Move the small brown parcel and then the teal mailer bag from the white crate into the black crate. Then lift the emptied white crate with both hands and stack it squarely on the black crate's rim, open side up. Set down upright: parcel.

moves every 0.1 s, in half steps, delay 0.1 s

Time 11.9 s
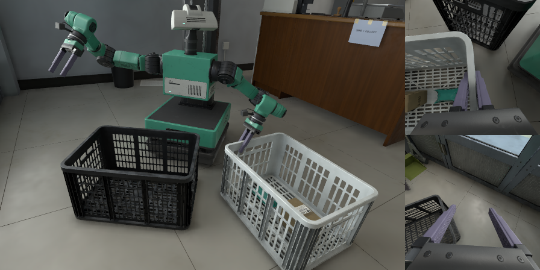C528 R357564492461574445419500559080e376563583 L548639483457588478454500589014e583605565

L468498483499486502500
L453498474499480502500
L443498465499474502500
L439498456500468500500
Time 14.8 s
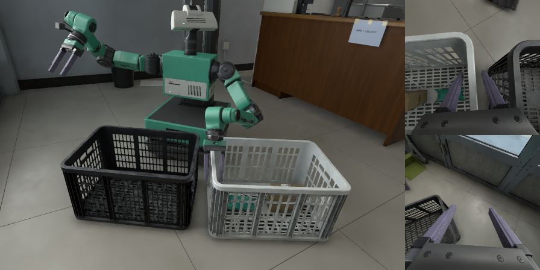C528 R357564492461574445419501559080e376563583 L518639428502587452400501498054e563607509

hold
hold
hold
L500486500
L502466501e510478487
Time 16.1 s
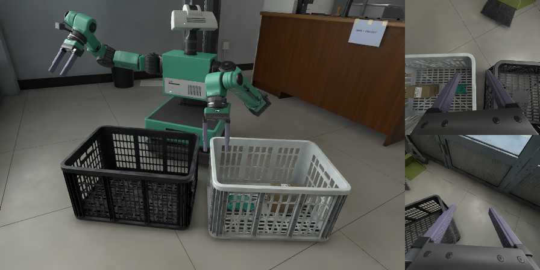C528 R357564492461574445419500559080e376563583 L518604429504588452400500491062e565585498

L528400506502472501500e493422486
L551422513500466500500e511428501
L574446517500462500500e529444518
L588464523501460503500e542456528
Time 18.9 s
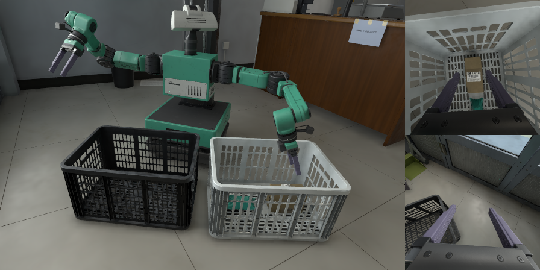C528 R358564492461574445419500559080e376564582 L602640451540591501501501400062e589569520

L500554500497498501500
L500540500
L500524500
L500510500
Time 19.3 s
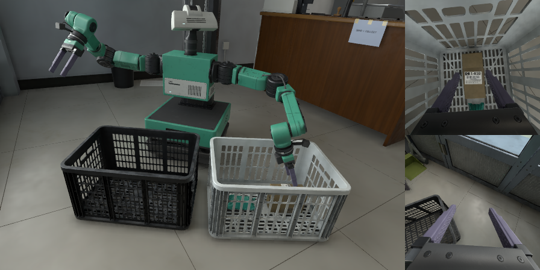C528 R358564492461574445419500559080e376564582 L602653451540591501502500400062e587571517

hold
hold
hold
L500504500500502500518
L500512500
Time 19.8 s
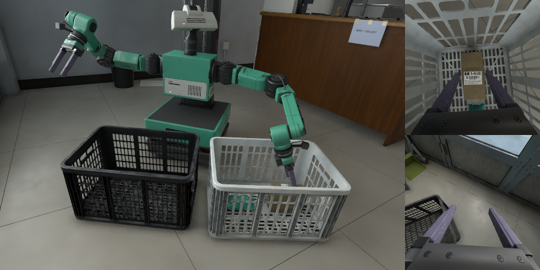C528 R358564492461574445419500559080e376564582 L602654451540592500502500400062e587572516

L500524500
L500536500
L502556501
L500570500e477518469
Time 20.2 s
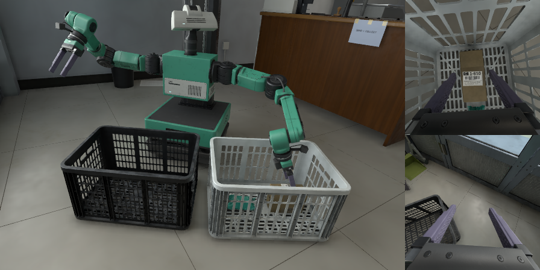C528 R358564492461574445419500559080e376564582 L602659451540592500501500400080e586573515

L500570500
L501558498
L500546500
L500532500
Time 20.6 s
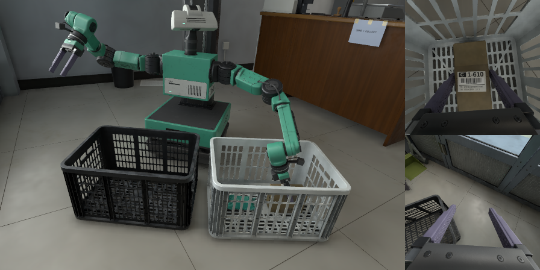C528 R358564492461574445419500559080e376563583 L602674451540592501501500400080e581578509

L500514500
hold
L497498501
hold
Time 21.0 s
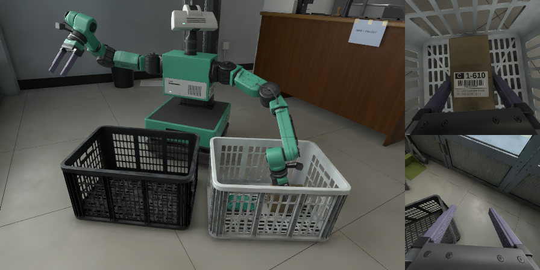C528 R358564492461574445419500559080e377563583 L602678451540592500501500400080e579580508

L500498500500500500496
hold
L500498500500500500496
L500498500500500500496
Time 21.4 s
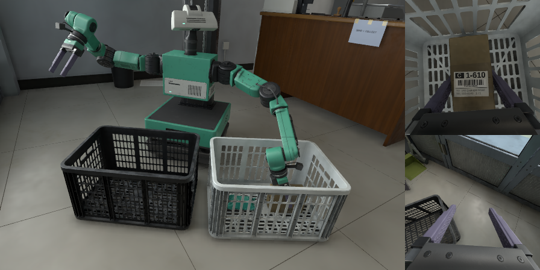C528 R358564492461574445419500559080e377563583 L602678451540592500501500400077e579580508

L500498500500500500496
L500498500500500500496
L500498500500500500496
L500498500500500500496
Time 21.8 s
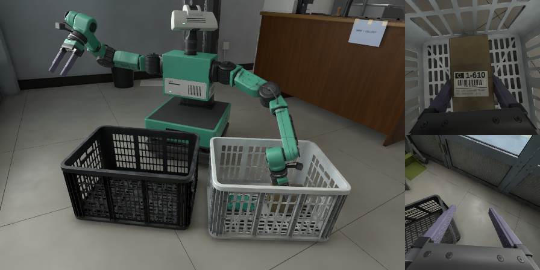C528 R358564492461574445419500559080e376563583 L602678451540592500501500400069e579580508

L500500500500500500496
hold
L499496502498500499496
L499478502498500499505
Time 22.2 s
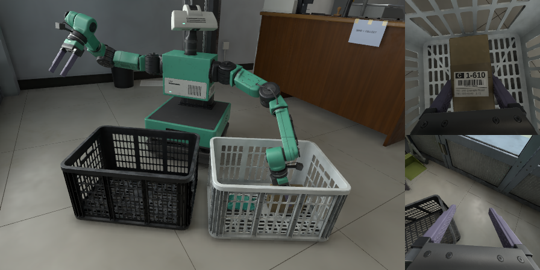C528 R358564492461574445419500559080e376563583 L602678451540592501501500400067e579580508

L500454500500500500500
L501426498
L500408500500502500500
L502396501500506500500
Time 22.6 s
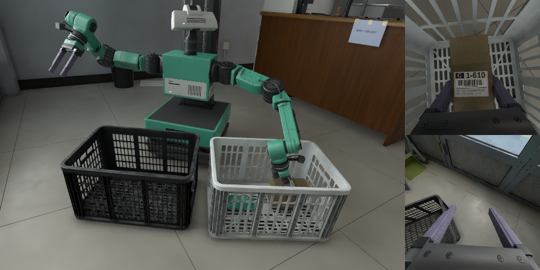C528 R358564492461574445419500559080e376563583 L602667450540592500501500400066e583576511

L502392501500508500500
L500388500502510501500
L500388500503514499500
L501388498501520498500
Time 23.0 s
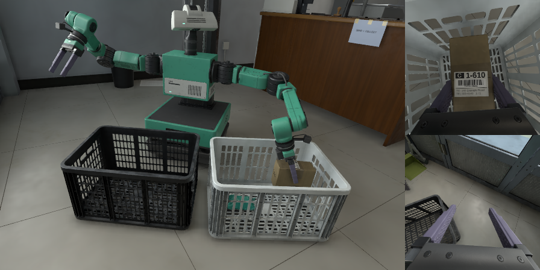C528 R358564492461574445419500559080e376563583 L602644450540592497494500400066e589570520

L499388497501524498500
L497394497500530500500
L493402497500534500500
L483416499501536498500
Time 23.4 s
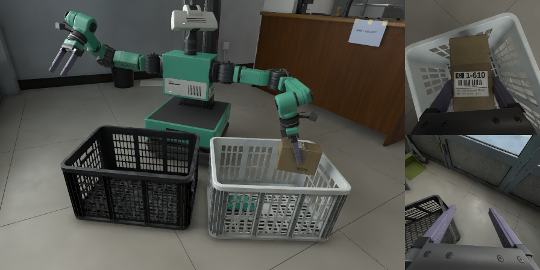C528 R358564492461574445419500559080e376563583 L602622450539592489474500403066e592568526

L468432498501538498500
L452446500500538500500
L438456500500538500500
L428464499500538500500
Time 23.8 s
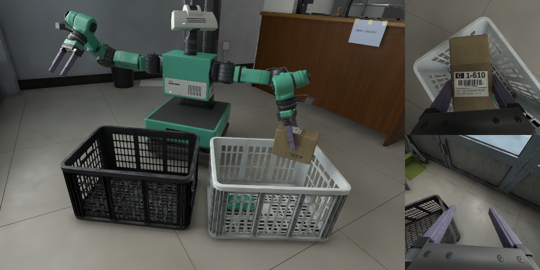C528 R358564492461574445419500559080e376563583 L594608450535591479449500414066e594568529

L419470500500538500500
L409476502499538502500
L402484501501538503500
L397490503502538501500
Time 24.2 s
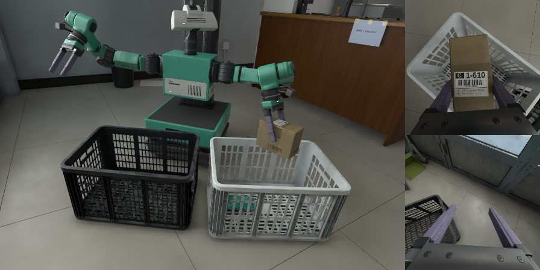C528 R358564492461574445419500559080e376563583 L576602450528591470427500432066e593567529

L393492503500538500500
L388494503500538500500
L387496505499536502500e479484464
L387498507499536502500e477482463
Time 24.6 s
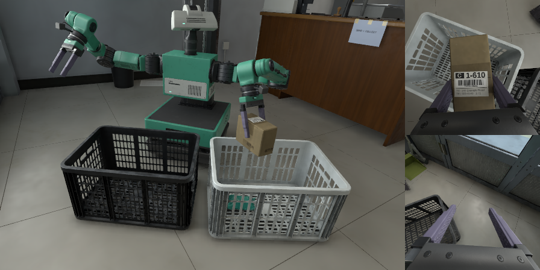C528 R358564492461574445419500559080e376563583 L553601450519591464411501455066e591565523

L387498507499538502500e473480459
L388498510500538500500e469480457
L388498514500538500500
L388498514499536502500
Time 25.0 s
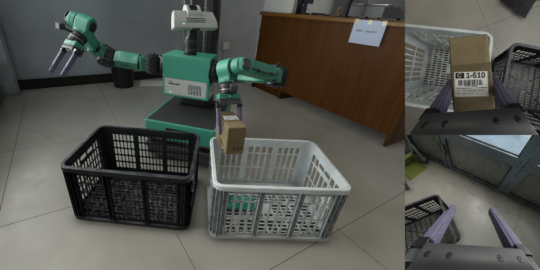C528 R358564492461574445419500559080e376563583 L529601452509591460402501481066e585561514

L387498516501536503500
L388498519501538503500
L388498519499538502500
L389496521499538502500
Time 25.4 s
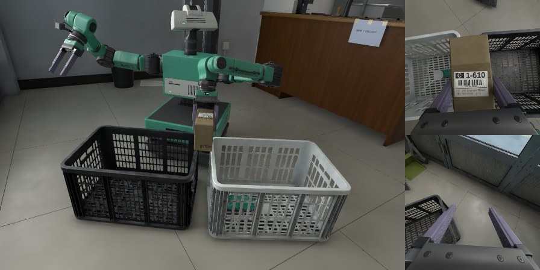C528 R358564492461574445419500559080e376563583 L505601455497592460400500508066e575558504

L388498523499538502500e438484462
L389496526499538502500
L390496528499538502500
L390498528499538502500
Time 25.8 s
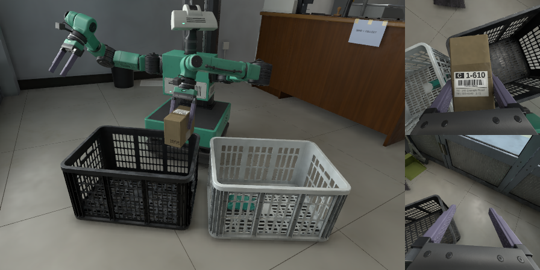C528 R357564492461574445419500559080e377563583 L481601461487592462406501535066e562554495

L392498529499538502500
L394500530499538502500
L398504530499538502500
L403510528499538502500
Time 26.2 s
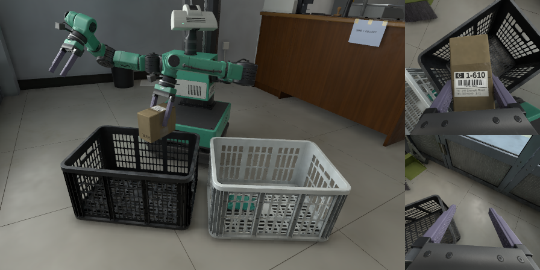C528 R357564492461574445419500559080e377563583 L458602467477592468420501560066e545554490

L409512526499538502500
L416518525498538504500
L423524524498538504500
L433532520499538502500
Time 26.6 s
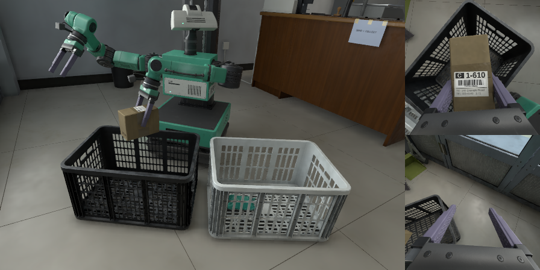C528 R357564492461574445419500559080e377563583 L439606473468592475440501580066e531556489

L443540518499538502500
L457552513499538502500
L470566508499536502500
L485582504499536502500
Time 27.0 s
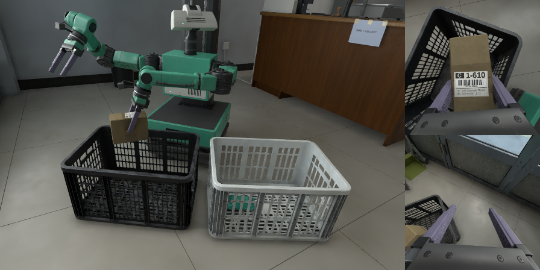C528 R357564492461574445419501559080e377563583 L428616477463592485464500593066e522563489

L497596503500534500500
L503604499500530500500
L502606501499524502500
L502608501499518502500
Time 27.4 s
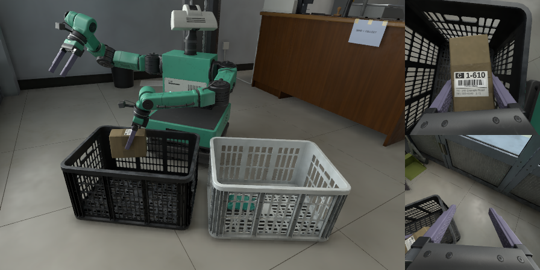C528 R357564492461574445419501559080e377563583 L426637478460592495488500599066e521574489

L502606501500514500500
L501600498500510500500
L500590500499506502500
L503578499499504502500
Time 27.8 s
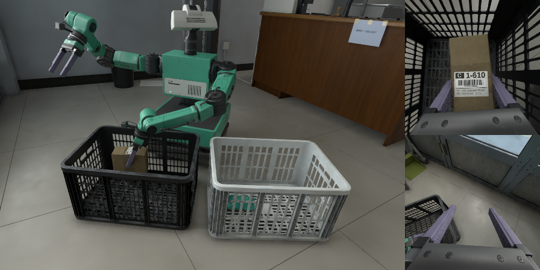C528 R357564492461574445419501559080e376563583 L426659478460592499497500600066e519586492

L503568499
L501556498
L500546500498500499500
L500536500
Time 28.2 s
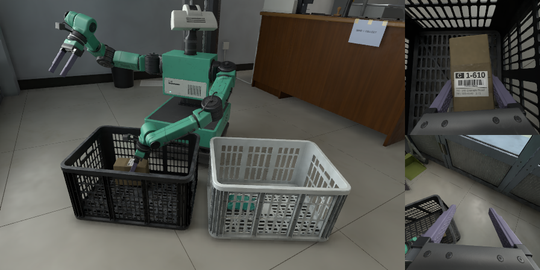C528 R357564492461574445419501559080e376563583 L426674478459591500499500600066e516594496

L500526500
L503512499
hold
hold
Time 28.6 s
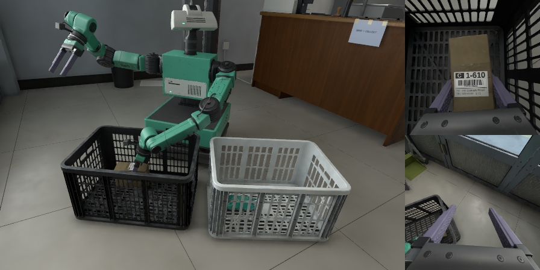C528 R357564492461574445419501559080e377563583 L426678478460592500499500600066e514597498

L500498500
hold
hold
hold
L500498500500500500514
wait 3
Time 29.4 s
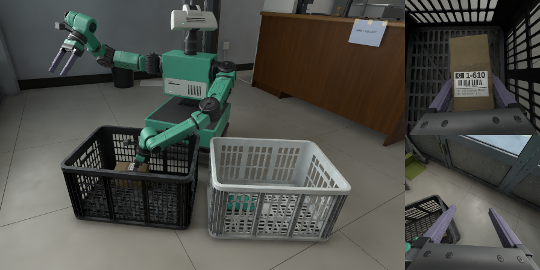C528 R357564492461574445419501559080e377563583 L426678478460592500499500600079e514597498

L500492500
L502472501
L502450501
L500426500
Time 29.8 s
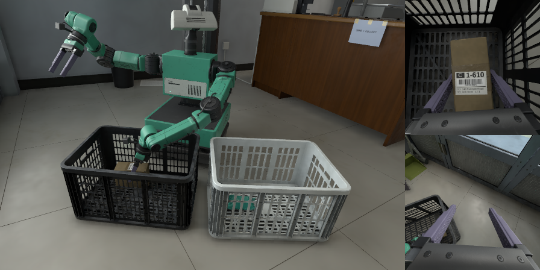C528 R357564492461574445419501559080e377563583 L426675478460592499499500600080e515596497

L499408502
L502396501
L502392501
L500390500
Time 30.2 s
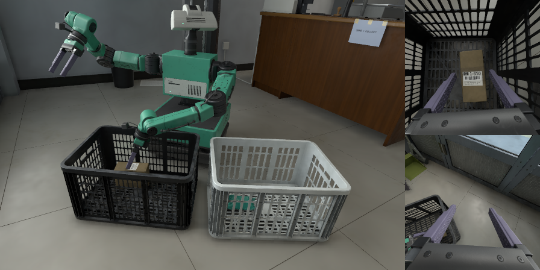C528 R357564492461574445419501559080e376563583 L427655478460592499499500600080e519587492

L502390501501502498500
L504390500
L519398493501502498500
L547414480
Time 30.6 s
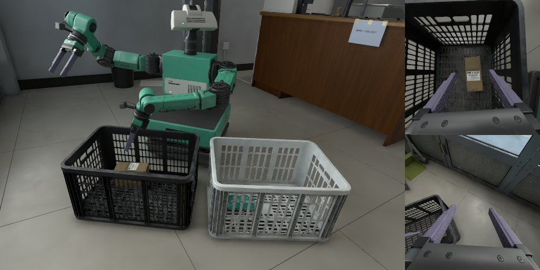C528 R357564492461574445419501559080e376563583 L427632478460592499500500600080e522576489

L573436470501502498500
L589458464
L597476461502502496500
L601488459
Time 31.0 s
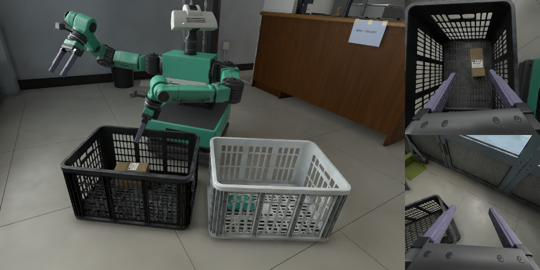C528 R357564492461574445419501559080e377563583 L443620471461592500501500600080e534571487

L603496458499500497500
L604500460499500497500
L605502463
L604502466502502496500
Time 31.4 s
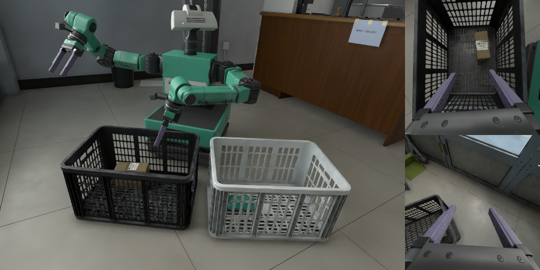C528 R357564492461574445419501559080e377563583 L465619463463593500501501600080e551571490

L605500469
L606500472
L608502475
L609500480499500497500
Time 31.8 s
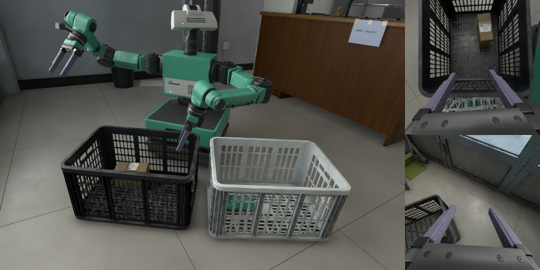C528 R357564492461574445419501559080e377563583 L487619456464593501502500600080e566572496

L607500483
L608500486500502496500
L608500486
L609500489
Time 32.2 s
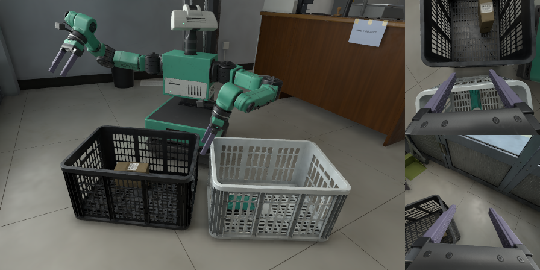C528 R358564492461574445419501559080e377563583 L510619453465594500503501600080e577572505

L610504491501500498500
L607510492
L605520491500500496500
L601534492
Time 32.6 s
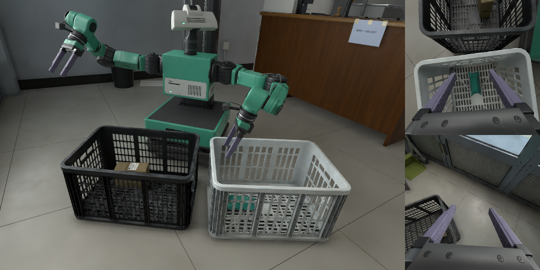C528 R358564492461574445419501559080e376563583 L533621451466594501503500600080e585571513

L584552495500502496500
L552578498
L523598498
L507606499
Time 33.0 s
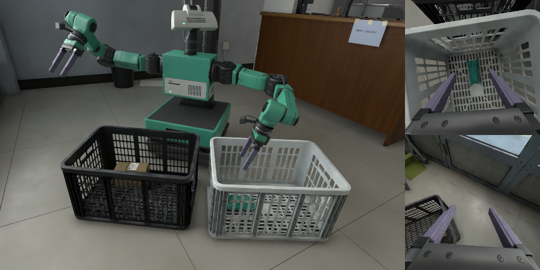C528 R358564492461574445419501559080e377563583 L548635450468595501504500600080e588572518

L502602501e491518487
L500592500e488516483
L501580498
L500568500
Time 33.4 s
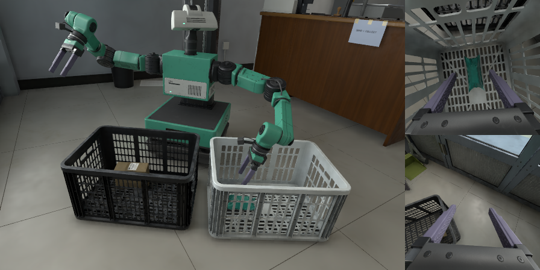C528 R358564492461574445419500559080e377563583 L548656450468595502504500600080e586576515

L500554500499500497500
L498540499
L498526499
L502512501
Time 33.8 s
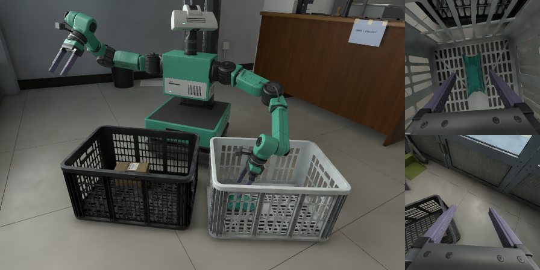C528 R358564492461574445419500559080e376563583 L548667449469595502504500600080e583580512

hold
hold
hold
L493518501499496502500
L486540502499494502500
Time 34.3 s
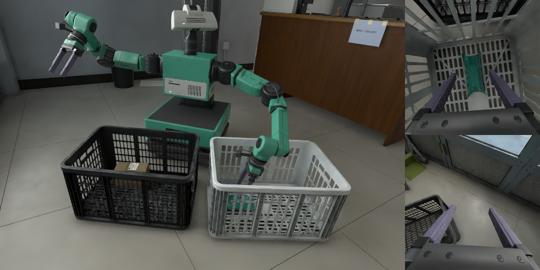C528 R358564492461574445419500559080e376563583 L548668450469595501504500600080e583581512

L490558502500496500500
L497564501
L500562500
L500552500
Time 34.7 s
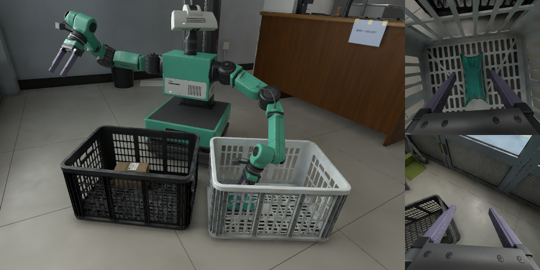C528 R358564492461574445419500559080e377563583 L546679450468595501501500600080e579586510

L500538500
L500528500
L500514500
L500504500
